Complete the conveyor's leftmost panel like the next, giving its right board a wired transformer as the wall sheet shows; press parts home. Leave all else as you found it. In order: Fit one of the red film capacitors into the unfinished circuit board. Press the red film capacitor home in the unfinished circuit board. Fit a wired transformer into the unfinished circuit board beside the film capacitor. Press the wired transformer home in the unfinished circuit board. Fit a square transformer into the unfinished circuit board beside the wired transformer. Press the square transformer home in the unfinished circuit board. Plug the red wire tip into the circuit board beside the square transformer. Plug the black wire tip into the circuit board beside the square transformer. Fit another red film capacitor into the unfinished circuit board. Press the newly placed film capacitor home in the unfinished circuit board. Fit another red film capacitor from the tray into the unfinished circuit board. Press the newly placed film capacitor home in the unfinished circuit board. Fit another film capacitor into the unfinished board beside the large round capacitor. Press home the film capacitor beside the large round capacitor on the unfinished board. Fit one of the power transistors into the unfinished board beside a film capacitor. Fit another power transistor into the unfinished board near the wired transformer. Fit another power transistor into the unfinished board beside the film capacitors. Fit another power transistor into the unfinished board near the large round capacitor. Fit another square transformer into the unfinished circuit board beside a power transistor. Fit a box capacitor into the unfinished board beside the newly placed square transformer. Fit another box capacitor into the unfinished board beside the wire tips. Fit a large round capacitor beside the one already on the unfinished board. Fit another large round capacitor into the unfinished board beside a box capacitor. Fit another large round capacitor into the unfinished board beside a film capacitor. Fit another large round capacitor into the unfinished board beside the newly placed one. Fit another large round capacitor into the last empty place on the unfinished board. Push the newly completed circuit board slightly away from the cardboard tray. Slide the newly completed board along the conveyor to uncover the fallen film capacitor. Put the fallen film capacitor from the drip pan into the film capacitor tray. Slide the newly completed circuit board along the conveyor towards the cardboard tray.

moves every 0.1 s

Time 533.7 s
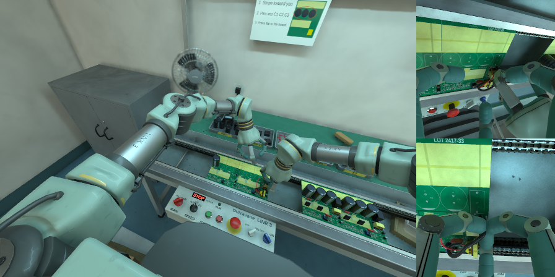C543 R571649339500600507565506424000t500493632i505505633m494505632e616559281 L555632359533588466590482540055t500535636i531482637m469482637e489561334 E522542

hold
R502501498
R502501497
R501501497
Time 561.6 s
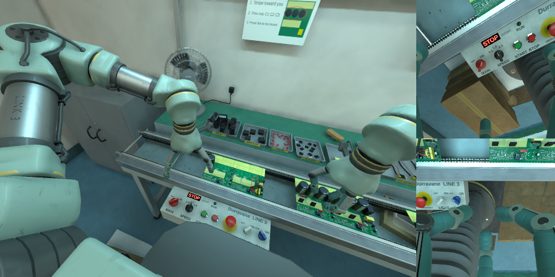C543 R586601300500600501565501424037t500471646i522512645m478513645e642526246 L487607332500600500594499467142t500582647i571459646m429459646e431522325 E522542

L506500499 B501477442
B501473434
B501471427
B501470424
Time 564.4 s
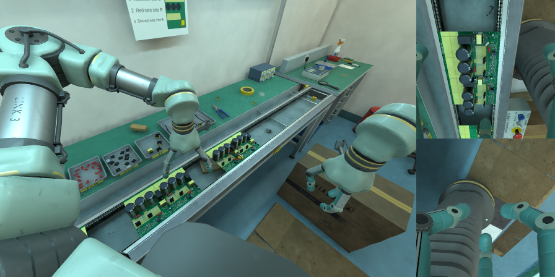C543 R584602302500600500565500424044t500469646i526515646m474515647e639526248 L486607333500600499595500467142t500582647i571459646m429459646e428523325 E522542

hold
hold
hold
hold
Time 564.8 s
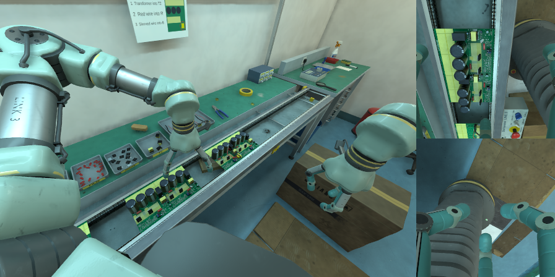C542 R584602303500600501565501424044t500469646i526515646m474515647e638526253 L486606334500600500594500467142t500582647i571459646m429459646e427524329 E522542

hold
hold
hold
R502501499 L482505502500489500500e450521482
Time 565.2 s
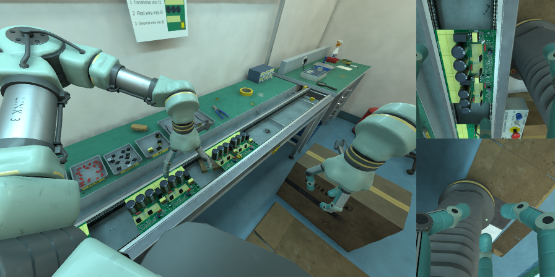C542 R584602303500600501565501424044t500469646i526515646m474515647e638526252 L486607334500600500594500467142t500582647i571459646m429459646e427524328 E522542

L462508506500477500500e431532473
L446511509500469500500e417542463
L444510509500468501500e424538458
R502502501 L445511509500468501500e430539454
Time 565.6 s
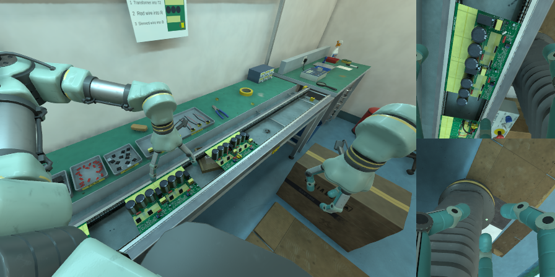C542 R584602303500600501565501424044t500469646i526515646m474515647e638526252 L471609336501600500600499495142t500582647i571459646m429459646e409534321 E522542

L447511509500469501500e436539451
L447511510500469501500
L447510510500469501500
L446510511500468501500
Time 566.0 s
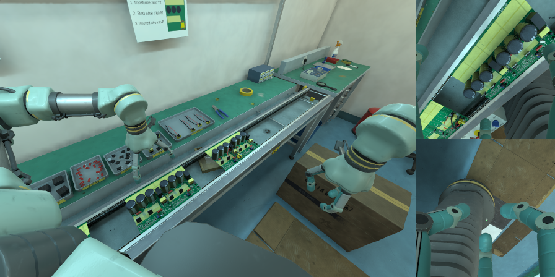C542 R584602303500600501565501424044t500469646i526515646m474515647e638527252 L448613340501600500592500539142t500582647i571459646m429459646e392544308 E522542

L446510510500468501500
L446511510500469502500
L447510510501469502500
L447510510501469501500
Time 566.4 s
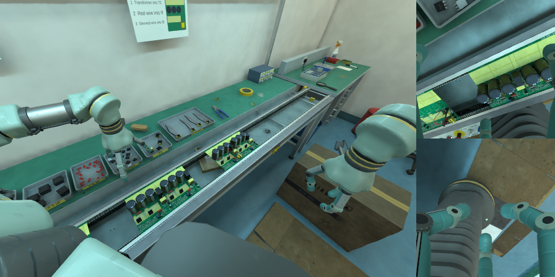C542 R584602303500600501565501424044t500469646i526515646m474515647e639527252 L429616343500600500572500569142t500582647i571459646m429459646e382553295 E522542

L447510510500468501500
L447510510500468501500
L447510510500469501500
L447510510501469501500
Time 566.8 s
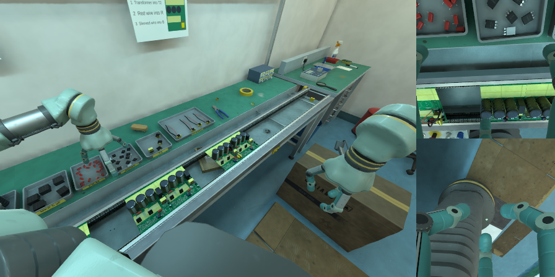C542 R585602303500600501565501424044t500469646i526515646m474515647e639527252 L408620346500600500538500592142t500582647i571459646m429459646e378559285 E522542

L447509509500469501500
L447509509500469501500
L447509509500469501500
L448510508500469501500
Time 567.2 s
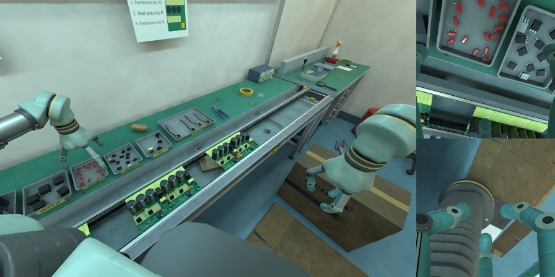C542 R585602303500600501565501424044t500469646i526515646m474515647e639527252 L385624350500600500494500600142t500582647i571459646m429459646e376561280 E522542

L450509507500470501500e504500508
L459508505500475500500
L471505503500481500500
L486503501499489500500
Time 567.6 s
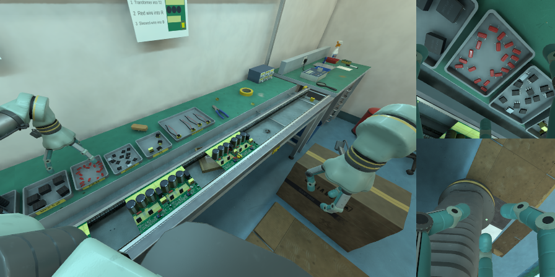C542 R585602303500600501565501424044t500469646i526515646m474515647e639527252 L367627352500600500461500592142t500582647i571459646m429459646e376562281 E522542

L497501499
hold
hold
hold
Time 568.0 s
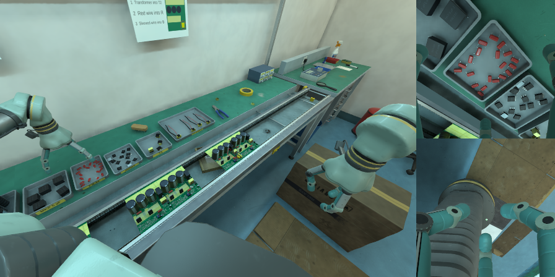C542 R585602303500600501565501424044t500469646i526515646m474515647e639527252 L365627353499600500457500590142t500582647i571459646m429459646e377561281 E522542

L508507505502512504500
L510514514504522508500
L512519519505529512500
L511519520505530513500
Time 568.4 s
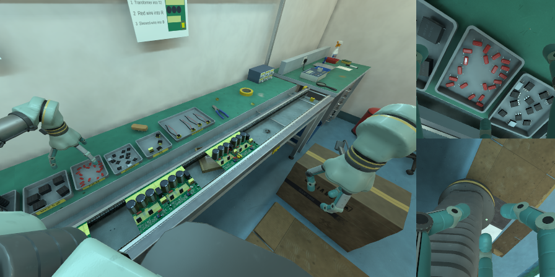C542 R585602303500600501565501424044t500469646i526515646m474515647e639527252 L366631358491599506477492597142t500582647i571459646m429459646e377560283 E522542

L511519519504530513500
L510520517503528513500
L508520511502518509500
L506520503500509504500
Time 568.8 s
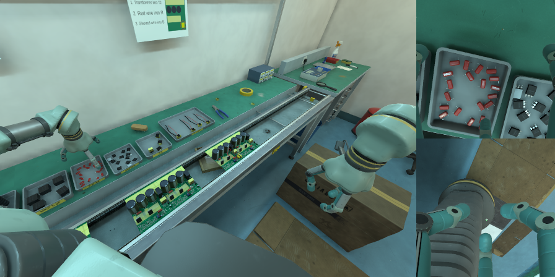C542 R585602303500600501565501424044t500469646i526515646m474515647e639527252 L368639366478596516513486598142t500582647i571459646m429459646e379559288 E522542

L505517498
L505514496
L505511495
L505508496
